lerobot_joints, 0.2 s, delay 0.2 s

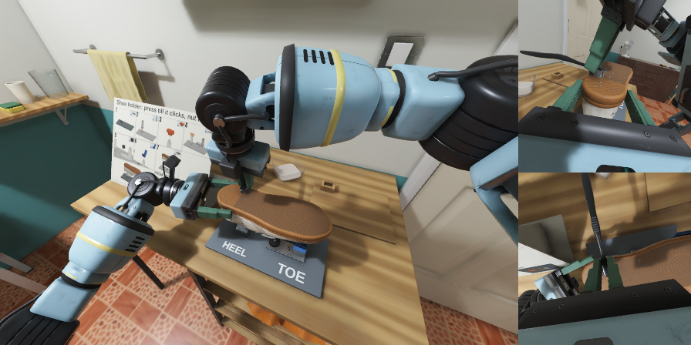R joints 138 10 -96 89 -88 90 106, 534 -3 178, 25 -9 -96, -46 -89 -3, 12. L joints 70 22 -31 86 -59 76 -70, 516 33 140, -22 -97 -1, -97 22 -2, 76. Torso joints 356. Base. Camera 217 -7 467, 77 -7 -64, -8 -100 0
{"right_j1.pos": 138.3, "right_j2.pos": 9.7, "right_j3.pos": -96.1, "right_j4.pos": 89.3, "right_j5.pos": -87.8, "right_j6.pos": 89.7, "right_j7.pos": 106.3, "right_grip.pos": 11, "left_j1.pos": 70.0, "left_j2.pos": 21.7, "left_j3.pos": -30.6, "left_j4.pos": 85.9, "left_j5.pos": -58.9, "left_j6.pos": 75.7, "left_j7.pos": -69.7, "left_grip.pos": 69, "t1.pos": 355.6, "forward.pos": 0.0, "left.pos": 0.0, "turn_left.pos": 0.0}

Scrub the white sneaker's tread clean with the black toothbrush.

{"right_j1.pos": 140.1, "right_j2.pos": 8.2, "right_j3.pos": -96.3, "right_j4.pos": 94.2, "right_j5.pos": -85.9, "right_j6.pos": 89.3, "right_j7.pos": 112.3, "right_grip.pos": 0, "left_j1.pos": 70.1, "left_j2.pos": 21.7, "left_j3.pos": -30.6, "left_j4.pos": 86.0, "left_j5.pos": -58.9, "left_j6.pos": 75.7, "left_j7.pos": -69.7, "left_grip.pos": 60, "t1.pos": 354.5, "forward.pos": 0.0, "left.pos": 0.2, "turn_left.pos": 0.0}
